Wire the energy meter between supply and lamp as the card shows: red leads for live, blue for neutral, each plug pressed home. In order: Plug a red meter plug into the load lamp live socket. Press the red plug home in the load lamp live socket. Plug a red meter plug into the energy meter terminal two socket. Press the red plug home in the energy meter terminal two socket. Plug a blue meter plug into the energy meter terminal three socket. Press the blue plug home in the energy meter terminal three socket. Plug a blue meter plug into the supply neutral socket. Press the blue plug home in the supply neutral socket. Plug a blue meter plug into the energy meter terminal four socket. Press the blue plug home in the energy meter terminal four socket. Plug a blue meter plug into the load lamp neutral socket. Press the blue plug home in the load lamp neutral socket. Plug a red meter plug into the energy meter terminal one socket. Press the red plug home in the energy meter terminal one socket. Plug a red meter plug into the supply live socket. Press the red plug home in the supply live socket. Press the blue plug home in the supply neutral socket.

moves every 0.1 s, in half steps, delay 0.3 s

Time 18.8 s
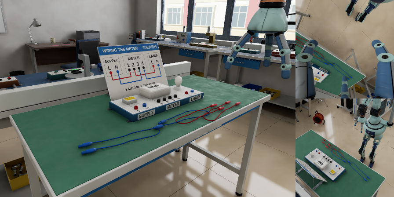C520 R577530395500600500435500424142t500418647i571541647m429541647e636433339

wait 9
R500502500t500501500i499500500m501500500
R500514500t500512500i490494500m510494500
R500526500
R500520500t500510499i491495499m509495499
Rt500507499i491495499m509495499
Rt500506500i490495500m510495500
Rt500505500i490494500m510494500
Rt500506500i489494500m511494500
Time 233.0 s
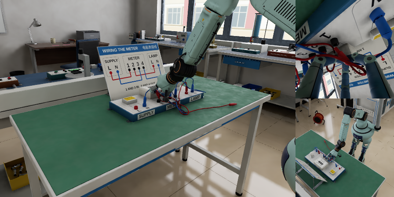C520 R512585501459562566427434517000t500494635i508503636m497504635e573472430

R504502499498506513500
R504504502498506513500
R504504502498506513500
R506504500498508513500
R507504502498508515500
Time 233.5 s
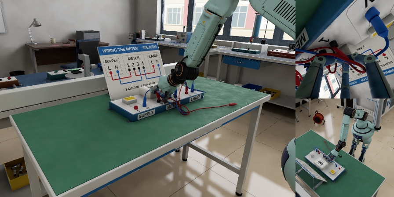C520 R512585500456559568435427522000t500494635i508503636m497504635e573472430

R507506502498508515500
R507506502499508514500
R506504503501508513500
R506504503500506511500
hold
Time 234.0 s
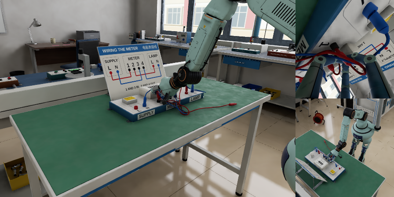C520 R514587500454554570447420527000t500494635i508503636m497504635e572474432

hold
hold
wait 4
R503502503496502493500
R503502503493504484500t500509493m510491491
R504500502488506478500t500505495i491497493m505494494
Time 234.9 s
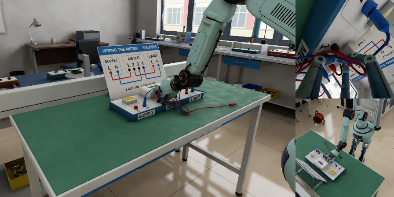C520 R514587500453551572452417528000t500494635i508503636m498504635e571476432

R504500502485506473500t500496497i499502496m496499497
R501500501483504472500t500491498i505505497m489503498
R500502503480502472500t500491499i505505498m488504499
R499500501480500472500t500492499i505505499m489504500
R497500497480500475500t500497499i503504499m492503500
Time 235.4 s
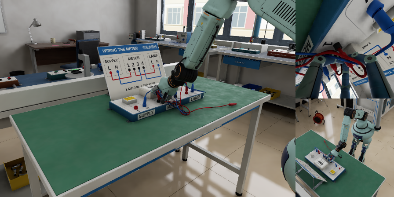C520 R515588501465562570441427535000t500492634i509503635m497504633e572473430

R497500497480498478500
R497502497477498481500t500501500
R499502496477498484500t500503499i497498498m503498499
R499502496478496488500t500501501i498499501m502499501
R500502497485498492500t500501500i499499500m501500500
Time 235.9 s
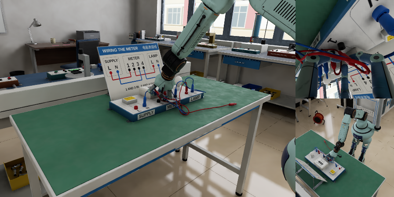C520 R516588500482580557427450546020t500483632i516509632m484509632e572472429

Rt500503499i496498498m503499498
Rt500504498m504498497
Ri496498498
R500500500t500501500m502499500
Ri499499500
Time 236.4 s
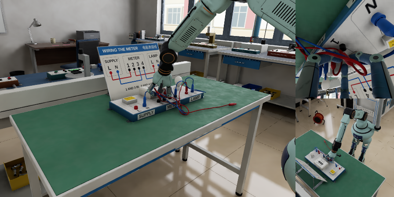C520 R515589499489589544422465551016t500485632i514508632m485508631e572474431

Rm500500501
Ri500500501
hold
Rt500500501m499501501
hold
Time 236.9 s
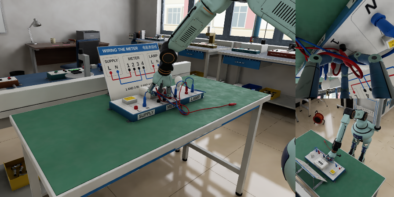C520 R515589499489589544422465551010t500488631i512506631m488507630e572474431

Rt500498501i501501500m498501501
R501500499499502499500t500494501i504503501m496502502
R503500500494502497500t500491500i506504501m494503501
R501500499493502496500t500493500m495503501
R501500499490502493500i504503500
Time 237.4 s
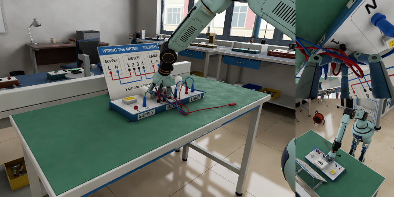C520 R515589499489589544422465551012t500488632i513507632m487507631e572474431

R499500496485502490500m498501500
R497498494479504487500m498501500
R496498493475504485500
R496498493475504485500m499500500
R495500491475504485500t500502500i498499500m502498500
